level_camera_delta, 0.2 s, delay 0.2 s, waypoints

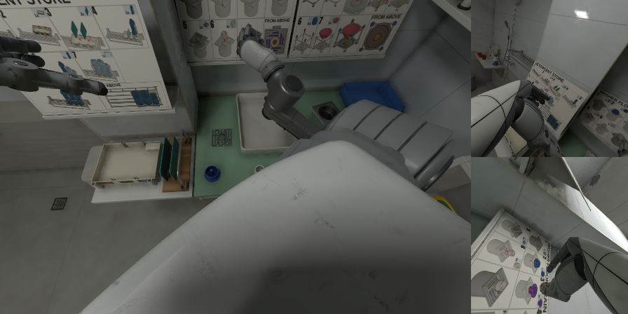R 52 317 600, 9 -4 99, -93 -37 7, 12, tips 15 31 134, 16 71 135, 7 47 81, -11 43 72. L -222 146 207, 38 59 72, 88 0 -47, 104, tips 9 10 133, 25 -112 135, 7 -113 135, -11 -113 131. Base. Camera 780, 0 88 47, 100 0 0

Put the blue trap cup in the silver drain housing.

R469595475452508533501t500500500i500500500m500500500r500500500 L500500500500500500500 B499500501
